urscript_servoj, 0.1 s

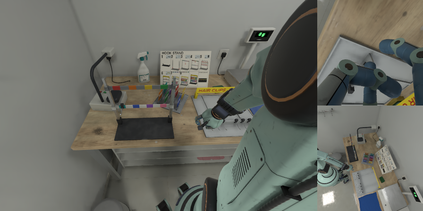R joints 51 -5 141 35 28 -55, 233 -232 104, 28 -9 -96, 87 -40 29, 33, tips 0 29 102, 20 11 147, -20 11 147. Torso joints 256. Base. Camera 43 168 626, 60 -37 -71, -52 -85 0
servoj([0.8852, -0.0877, 2.4620, 0.6150, 0.4925, -0.9609])
rq_move(195)
set_thumb([0.000, 0.029, 0.102])
set_index([0.020, 0.011, 0.147])
set_middle([-0.020, 0.011, 0.147])
set_torso([0.256])
set_base([0.000, 0.000, 0.0000])

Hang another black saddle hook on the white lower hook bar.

servoj([1.0421, 0.0021, 2.4606, 0.9834, 0.4365, -1.4425])
rq_move(196)
set_base([0.000, 0.000, 0.0001])
